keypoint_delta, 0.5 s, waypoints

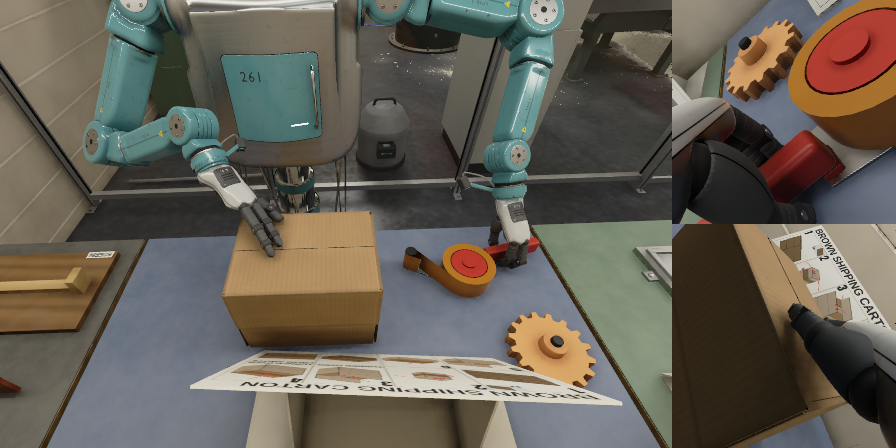R -179 464 427, 3 96 -28, 66 -23 -71, 30, tips 55 104 74, 27 144 97, 4 154 102. L 360 601 484, 0 100 0, -25 0 97, 25, tips 16 -28 124, 22 -66 125, 4 -70 125. Base. Camera 616, -2 71 70, 100 2 0

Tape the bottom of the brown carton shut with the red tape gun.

R500506497504497496484507516t500500499i498492508m500497503 L500501500505501481495501518t500491500i500500500m500500500 B500500500
